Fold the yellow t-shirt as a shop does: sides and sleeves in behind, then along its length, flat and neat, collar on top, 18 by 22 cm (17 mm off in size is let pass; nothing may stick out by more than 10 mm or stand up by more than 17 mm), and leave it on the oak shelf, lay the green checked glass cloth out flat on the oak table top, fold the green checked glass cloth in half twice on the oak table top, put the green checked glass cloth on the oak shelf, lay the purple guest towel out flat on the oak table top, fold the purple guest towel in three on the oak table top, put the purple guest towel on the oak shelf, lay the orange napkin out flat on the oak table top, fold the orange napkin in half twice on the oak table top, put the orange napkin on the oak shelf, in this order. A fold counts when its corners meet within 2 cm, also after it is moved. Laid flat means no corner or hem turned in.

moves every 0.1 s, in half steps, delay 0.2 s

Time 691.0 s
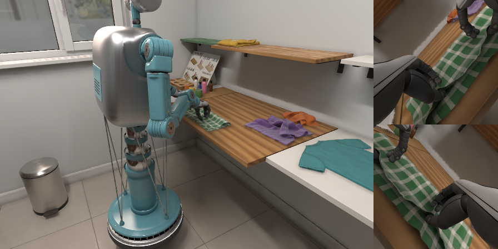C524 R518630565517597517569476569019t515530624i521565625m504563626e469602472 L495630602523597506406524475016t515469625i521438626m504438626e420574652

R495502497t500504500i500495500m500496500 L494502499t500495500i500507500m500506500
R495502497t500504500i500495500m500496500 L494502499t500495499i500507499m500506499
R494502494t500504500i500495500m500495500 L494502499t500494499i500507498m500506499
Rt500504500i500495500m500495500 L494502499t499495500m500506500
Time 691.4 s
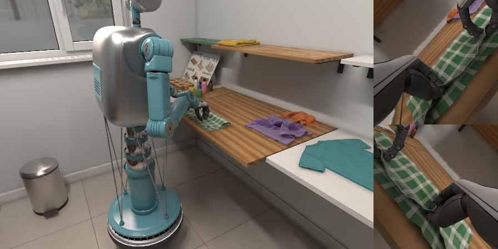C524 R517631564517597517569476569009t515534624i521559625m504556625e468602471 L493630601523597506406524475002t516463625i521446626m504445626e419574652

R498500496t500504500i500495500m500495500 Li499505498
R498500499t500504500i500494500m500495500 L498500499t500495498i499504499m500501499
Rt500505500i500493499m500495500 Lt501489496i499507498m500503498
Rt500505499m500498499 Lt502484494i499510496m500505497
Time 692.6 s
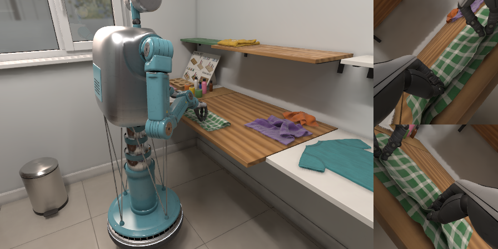C524 R516631563517597517569476569000t514535626i522549625m505549626e467602470 L492631601523597506406524475000t515461625i522451625m504451625e418574652

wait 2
R498500499 L498500499
R496500495 L496500500
R492500493 L492500498e502496504
R489498491 L490498497e501498503
R489500491 L491498495
R489500491 L490500497
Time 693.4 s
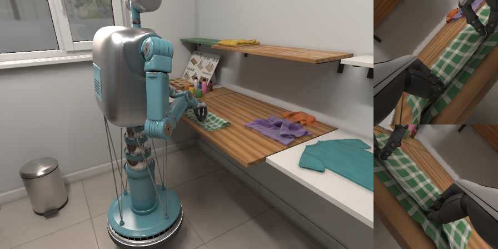C524 R515631562517597518569476569000t514535626i522549625m505549626e466601469 L491631600524597506406524475000t515461625i522451625m504451625e418574652

R491498492 L492500498
R494500494
L497500498
hold
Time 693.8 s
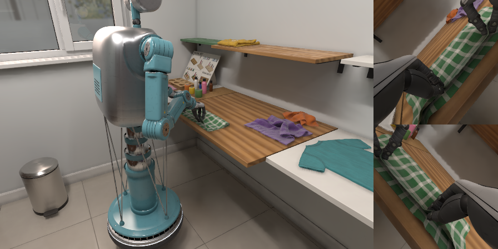C524 R513630560517597518569476569000t514536626i522548625m505549626e464601467 L489630600524597506406524475000t515461625i522451625m504451625e417574652

hold
hold
R498500499498500499500t502517494i498493497m500496497 L500500500499500502500t502486495i499507497m500503498
R497500498497500501500t502506497i499504500m499506499 L498500499t501498498i499496500m500494500
R498500496495500504500t501493499i500516502m499512499 L497498498500500504500t500511499i499485500m500483500
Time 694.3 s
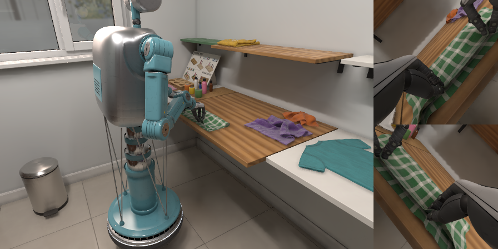C524 R513631560517597517569476569000t514536626i522548625m505549626e464601467 L489631600523597506406524475000t515461625i522451625m504451625e417575652

R498498496494500506500t502489499i500517501m500515500 L495500497498500508500t500516500i499482500m500485500
R495498497494500506500t501487500i500519500m500516500 L495500497498500508500t500516500i500483499m500486500
R493500496494500506500t500492500i500511499 L495500497498500508500t500508500i500491500
R493500496494500506500t500497500i500505499m500505500 L495498497498500508500i500497500
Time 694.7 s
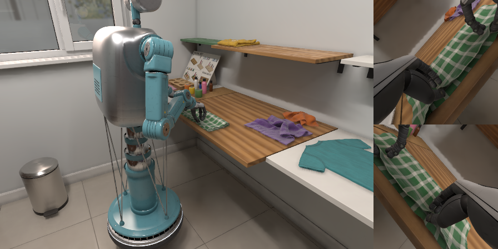C524 R512631559514598514569480569017t515529625i521562626m504562625e464601468 L488630599519598505405520475020t515471624i521436625m504436625e418574652

R495500497494500506500 L495498497498500508500
R495500497494500506500 L495500497498500508500i500501500
R495498497494500506500 L493500496498500508500
R495498497494500506500 L493500496498500508500
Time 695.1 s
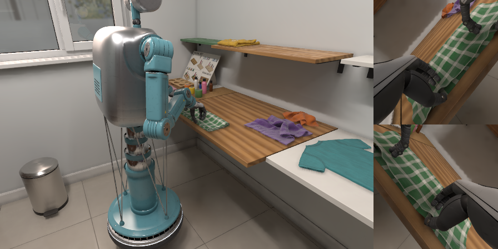C524 R511631558510599510570486570030t515524625i521569625m504570625e465602469 L487630598514599503404514474030t515476624i521430625m504430625e418574653

R493500496494500506500 L495500497498500508500
R491500495494500506500 L493500496499500511500
R491500492493500508500 L489500496498500512500
R489500491491500508500 L487500495496500511500
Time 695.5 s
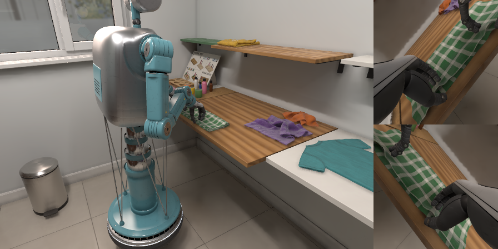C524 R509631557505600505571492570030t515524625i521569625m504570625e465602471 L485630598507600502404508474030t515476624i521431625m504430625e419573653

R489498491491500508500 L487498495496500511500
R492492493491498508500 L493492496499502511500e513488505
R500486496492496507500 L498484499499506511500
R509476496493492508500 L506476501499510511500
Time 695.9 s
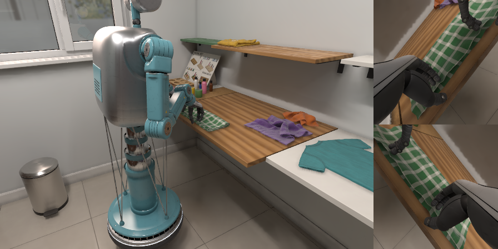C524 R506630555499600499571501571030t515524625i521569625m504570625e466602472 L482630596499600499403499474030t515476624i521431625m504430625e420573653

R515468497492488507500 L513468505499510511500
R519464499492488507500 L517464507497512510500
R519464499492488507500e551502527 L516464509497512510500
R519464499493488508500e563498519 L516464509499512511500
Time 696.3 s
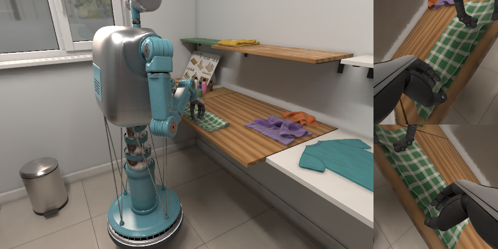C524 R508625554495600493565509575030t515524625i521569625m504570625e471603476 L484624597491600499402491481030t515476624i521431625m504430625e424568655

R519466499494488506500e567492515 L515466506500512509500
R514474499495492504500e549492514 L511474504499508506500
R509482500496494502500e527494513 L507484504500506504500
L502492504
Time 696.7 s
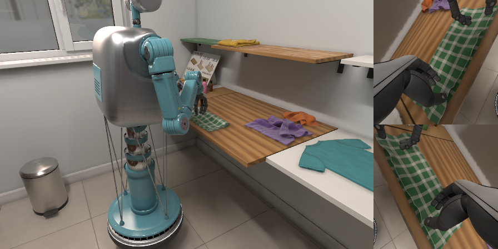C524 R512617554491599488558515580030t515524625i521569625m504570625e483602480 L486617598484599499402484490030t515476624i521431625m504430625e428562658

hold
L500500500
hold
Rt500502500i500501500 Lt500499500i500501500m500501500
R499498506500498500500t500501500i500499500m500499500 L499500502498502499500t500496500i500502500
R498498515500494500500 L497500505498506499500t500499500i500501500
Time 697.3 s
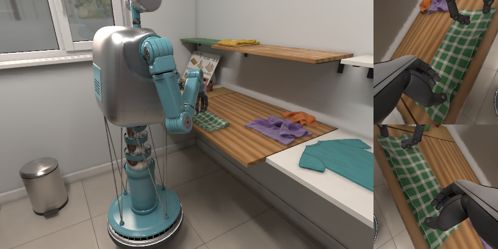C524 R513616554490599486557517581030t515524625i521569625m504570625e487602482 L487615599483599499402483492030t515476624i521431625m504430625e429561658

R496496535503488499500e520496521 L494500510499514497500t501496500i500503500m500502500
R494494554505482499500e540490527 L493500517500522496500t500501500i500499500m500501500
R492492567505476499500e549486535 L490500522499528495500i500499500
R491490573505474499500e556480539 L489500524499530495500m500499500
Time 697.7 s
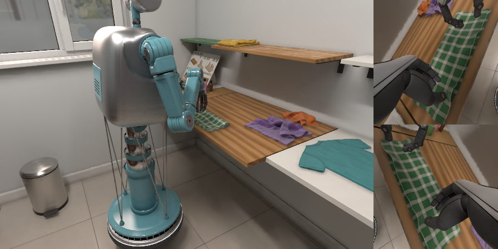C524 R512615559492599487551515584028t515525625i521568625m504569625e489601484 L486615600484599500401484499025t515473624i521433625m504432625e427559660

R490490577505474499500e561472542 L488500525499530495500
R490490577508474498500e562468540 L486500524499532495500
R490490577508472498500e560464541 L486500524499532495500
R490492577507472499500e554462547 L489500524497532494500
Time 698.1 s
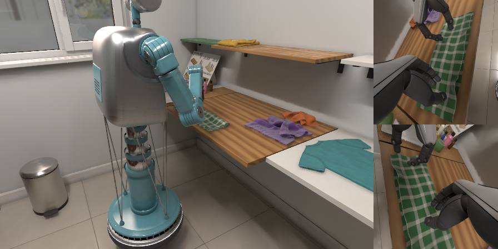C524 R511613575496599489535512593028t515525625i521568625m504569625e501597493 L484615606489599502403488521028t515475624i521432625m504432625e418554663

R490494577507472499500e535468552 L489502524497530494500
R488496578507472499500e514476556 L489504524499530495500
R482504580507472499500 L488506521499530495500
R478512579505472499500 L489510519499528495500
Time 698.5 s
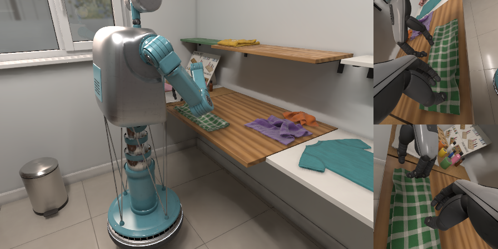C524 R509612592499600493515507599028t515525625i521568625m504569625e511590503 L482616611494600502410493543028t515475624i521432625m504431625e410548666

R475522580504470500500 L492516518498526496500
R471526580506470501500e496472560 L493520517498524499500
R470528582506470501500e509456561 L493520517498524499500
R471528580504470500500e514444565 L494518515498524496500
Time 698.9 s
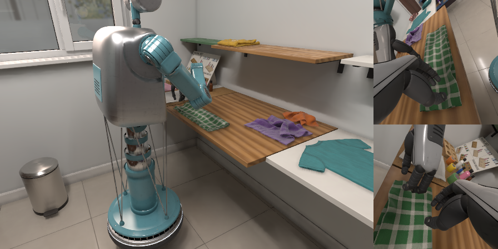C524 R504615609500600496493504600028t515525625i521568625m504569625e511585516 L480618615497600502421497561028t515475624i521432625m504431625e406545666

R475528573504472500500e506444566 L494518515498522496500
R478524563504476500500e493450561 L495516513499520497500
R484514544504484500500e489464544 L496510507499514497500
R491508525503490502500e492478526 L498506503498508499500
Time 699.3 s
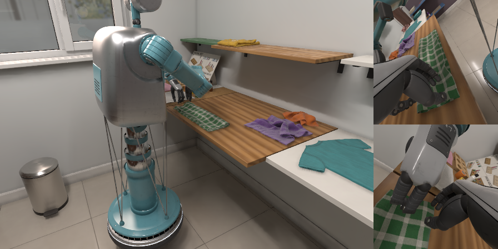C524 R498621625500600498472502596028t515525625i521568625m504569625e512574531 L478622618499600500432499573028t515475624i521432625m504431625e406544667

R497504510502496501500 L499504502500504500500
hold
hold
hold
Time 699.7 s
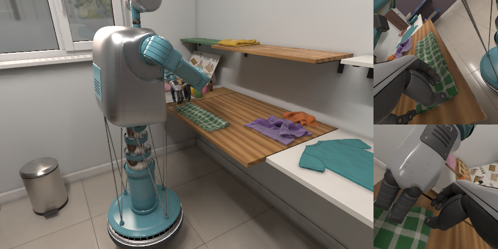C524 R496622630500600500466500594028t515525625i521568625m504569625e510569537 L478624619500600500436500577028t515475624i521432625m504431625e406545667

R498504499 L499502502
R497508501e502496501 L499506502
R496514502e501494505 L498512503
R496520502e497496505 L498520503
R495526501e496496507 L498526503
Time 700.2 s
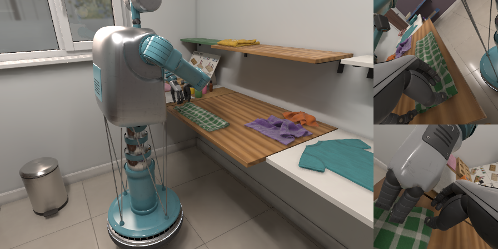C524 R496624631500600500466500594028t515525625i521568625m504569625e510569537 L478624619500600500436500577028t515475624i521432625m504431625e406545667

R495530501e496496507 L498528503
R496528502e493498508 L498526503
R497526501e494500506 L499522502
R498518499e497498505 L500514500
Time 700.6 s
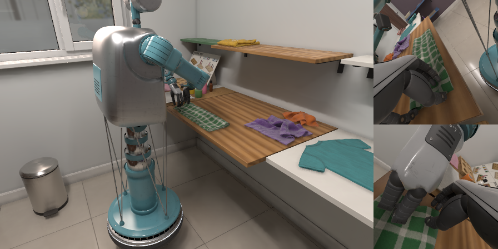C524 R495629631500600500466500594028t515525625i521568625m504569625e510568539 L477630620500600500436500577028t515475624i521432625m504431625e407547666

R500510500e500496504 L498508499
hold
hold
hold
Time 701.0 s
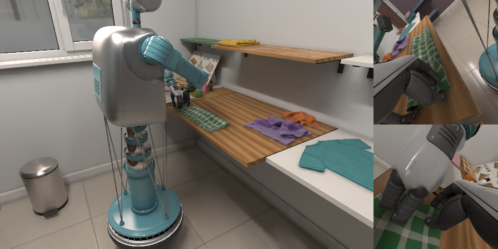C524 R495632631500600500466500594028t515525625i521568625m504569625e509567540 L477632620500600500436500577028t515475624i521432625m504432625e408548666

L499502502497500498500
L499502502493500496500
L499502502496500495500
hold
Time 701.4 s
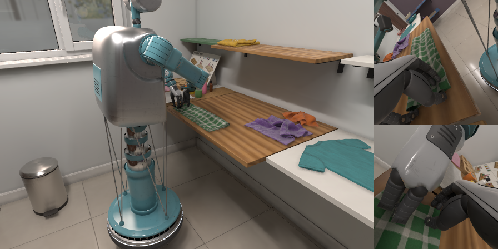C524 R495632631500600500466500594028t515525625i521568625m504569625e509567540 L477632620501600498436502577028t515475624i521432625m504432625e407548666

Rt500501499
hold
Rt500503500i500498500m500498500 Lt500498500i500502500m500503500
R502502497t500504500i500496500m500495500 L504502498t500496500i500504500m500505500
R503502495 L505502496i500504500
R504502493t500504500i500496500m500495500 L506502494t500496500i500504500m500505500
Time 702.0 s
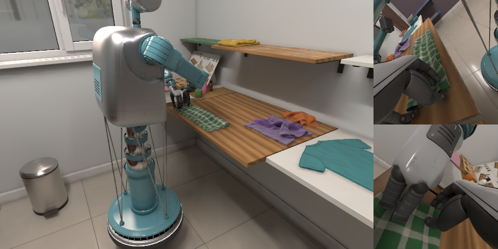C524 R495632631500600500466500594027t515525624i521568625m504568625e509567540 L477633620503600497436504577027t515474624i521432625m504432625e406548666

R502502492t500504500i500496500m500495500 L506502494i500504500m500505500
R502502492i500496500m500495500 L506502494t500497500i500504500m500505500
R502502492t500503500i500496500m500495500 L506502494t500497500i500504500m500505500
R504502493t500503500i500496500m500495500 L506502494t500496500i500504500m500505500
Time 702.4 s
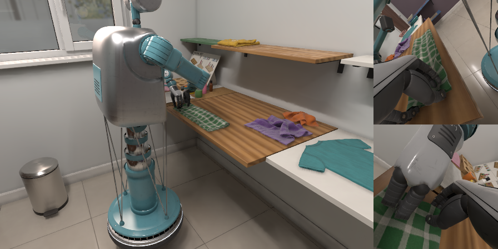C524 R495632630500600500466500594017t515531624i521563625m504562625e510567538 L478633619503600497436504577017t515470624i521438625m504438625e407549666

R504502493i500496500m500495500 L506502494t500496500i500503500m500505500
R503502495t500503501i500495500m500495500 L505502496t500496500i500503500m500505500
Ri500494500m500495500 Lt500495500i500504501m500505500e506496501
Rt500504501i500494500m500495500 Lt500495500m500505500
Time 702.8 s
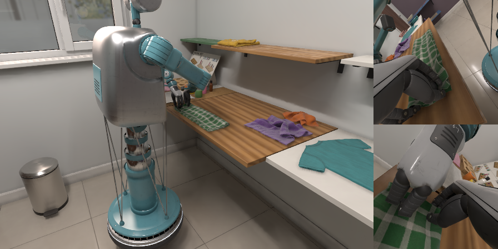C524 R496632628500600500466500594008t515534624i521559626m504556625e512568537 L479632618503600497436504577009t515468624i521443625m504444625e409549665

Rt500506500i500493499m500495500 Lt500494500i500505500m500505500
Rt500507499i500492498m500494499 Lt500493500i500507499m500506500
Rt500508499i500492498 Lt500497499i500507498
Rt501518494i499488496m500495497 L499504502499500502500t502481493i499512495m501507496
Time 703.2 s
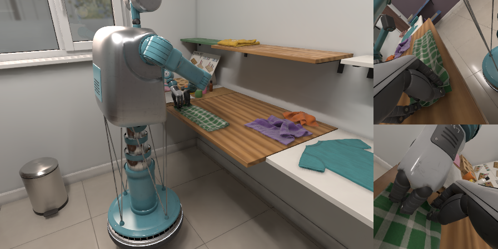C524 R496632628500600500466500594001t515536625i521554626m504551626e512568537 L479632617503600497436504577003t515466625i521446626m504449626e410549666

Rt503532485i498479490m501491494 Lt504467486i498520491m502512493
Rt505542477i496472485m502486492 Lt506458478i497525487m502515491
Li497525486
Lm503513492
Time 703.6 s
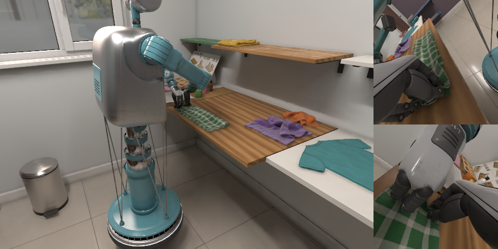C524 R496632628500600500466500594000t515539625i521551626m504548625e512568537 L480632617503600497436504577000t514463625i521451625m503452626e410549666

Rm502489493 Lm503514491
hold
hold
R501500498 L498502499
R502496497 L498498499
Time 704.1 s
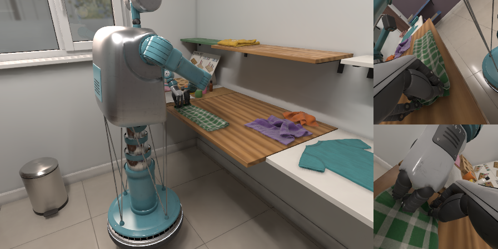C524 R496632628500600500466500594000t516543624i522553626m504545624e512568537 L480632617503600497436504577000t514462625i521452625m503452626e410549666

R505488496 L499488495
R507478492 L500478491
R506470490 L502470488502500501500
R505466487 L506466485503500502500
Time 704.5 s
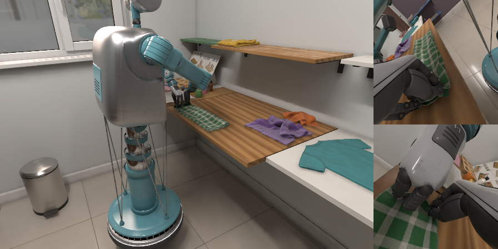C524 R496631627500600500466500594000t516543624i522552626m504545624e513568536 L479631617502600497436504577000t514462625i521452625m503452626e409548666

R507468488 L507468483503500502500
R506472490 L506474485502500504500
R505482491 L505482491502500504500
R503490495 L503490495
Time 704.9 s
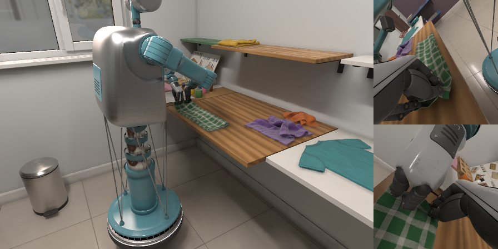C524 R497625625500600500466500594000t516543624i522552626m504545624e518566533 L480624614502600499436502577000t514462625i521452625m503452626e410546666

hold
hold
hold
R501498498 L501498498
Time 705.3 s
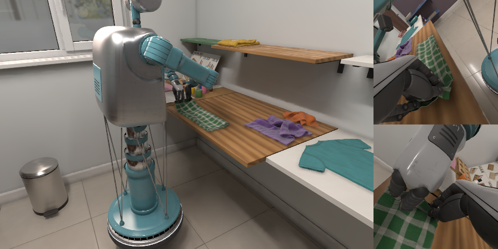C524 R498622623500600500466500594000t516543624i522552626m504545624e520565531 L481622613500600500436500577000t514462625i521452625m503452626e411545666

R504494493 L503494495
R508488486 L508486486
R512480479 L512480479
R516474472 L515474474
R517470470 L517472470
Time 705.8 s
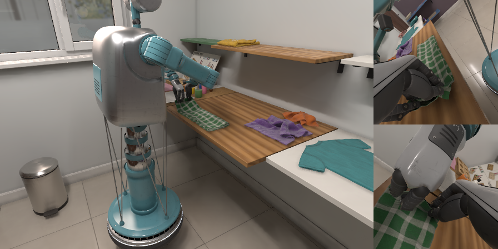C524 R499620622500600500466500594000t516543624i522552626m504545624e521564530 L482620611500600500436500577000t514462625i521452625m503452626e412545666

R516472472e526484474 L517472470
R513478477 L514476476
R509486484 L509484484
R505492491 L505492491
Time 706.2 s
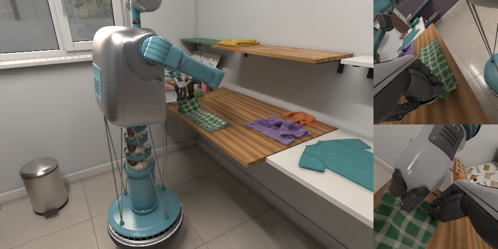C524 R502615616500600500466500594000t516543624i522552626m504545624e527562524 L485614605500600500436500577000t514462625i521452625m503452626e417545666

R502496497
L501500498
hold
hold
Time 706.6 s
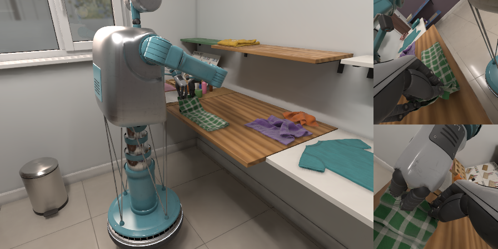C524 R504612614500600500466500594000t516543624i522552626m504545624e529561522 L486612603500600500436500577000t514462625i521452625m503452626e419545666

R500500500
hold
R502496497 L501496498
R504492493 L504490493
R509482484 L509482484e519490499
R514472476 L513472477
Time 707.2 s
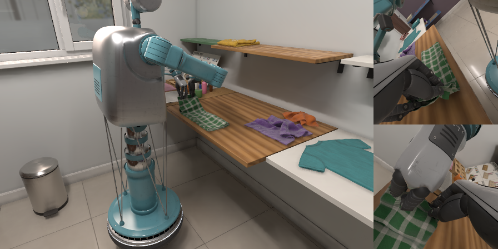C524 R504612613500600500466500594000t516543624i522552626m504545624e529561521 L487612603500600500436500577000t514462625i521452625m503452626e419545666

R518464469 L517464470
R520462465 L520462465
R522464462 L522464462
R524470461 L523470460
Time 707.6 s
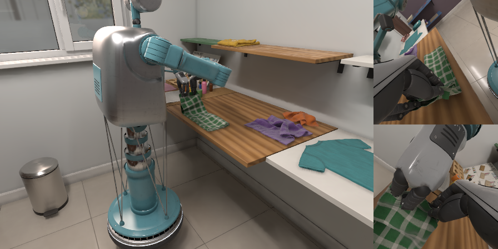C524 R507606608500600500466500594000t516543624i522552626m504545624e533559517 L490605597500600500436500577000t514462625i521452625m503452626e424543666

R526478458 L525478457
R527484453 L527484453
R529488450 L528486451
R529490450 L529488450
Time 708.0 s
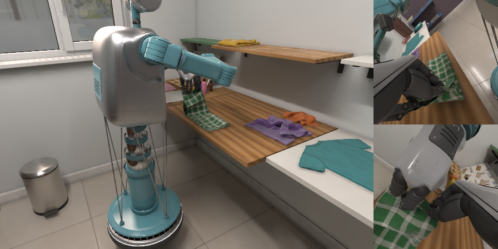C524 R512600599500600500466500594000t516543624i522552626m504545624e537556508 L495600588500600500436500577000t514462625i521452625m503452626e433542663

R528494451e513488450 L529494450
R528498451 L528498451
R529506452 L527506453
R527514453 L527514453e547508467
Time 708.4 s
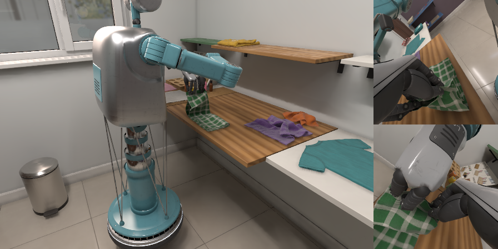C524 R518598588500600500466500594000t516543624i522552626m504545624e540554497 L501598578500600500436500577000t514462625i521452625m503452626e445543658

R526520455 L527520453
R526522455 L526522455
R527524453 L526524455
R527526453 L526524455
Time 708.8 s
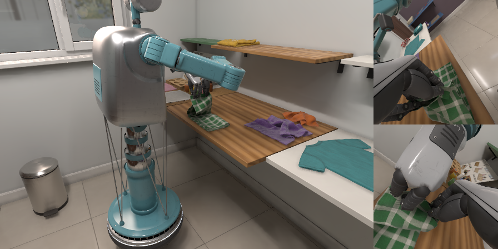C524 R524601578500600500466500594000t516543624i522552626m504546624e540554486 L507601567500600500436500577000t514462625i521452625m503452626e455546651

R526526458 L526526455
R524530458 L525530457
R524532458 L523532460
R523534460 L523534460
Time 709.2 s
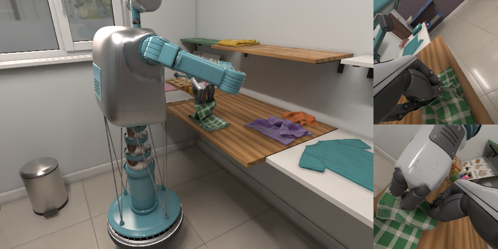C524 R530606569500600500466500594000t516543624i522552626m504546624e539555476 L512606558500600500436500577000t514462625i521452625m503452626e463550642

R524536461 L523534460
R523536460 L522536462
R520532465 L520532465
R517528470 L518526469
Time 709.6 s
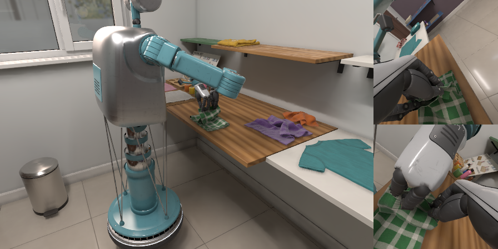C524 R535614560500600500466500594000t516543624i522552626m504546624e537557469 L517614549500600500436500577000t514462625i521452625m503452626e468555633

R512520479 L512518479
R507510488 L507512488
R503504495
hold
